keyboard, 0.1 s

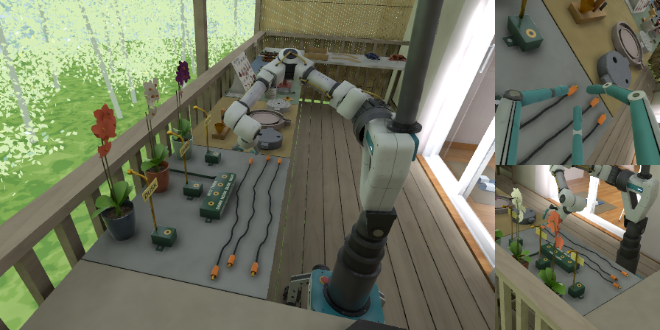R 25 627 1125, 2 67 74, 94 -26 22, 34, tips 0 -23 199, 20 12 200, -20 12 200. Base. Camera 757, 2 54 84, 100 -4 0

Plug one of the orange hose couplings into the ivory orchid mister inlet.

> d3 f15 w7 l1 x1
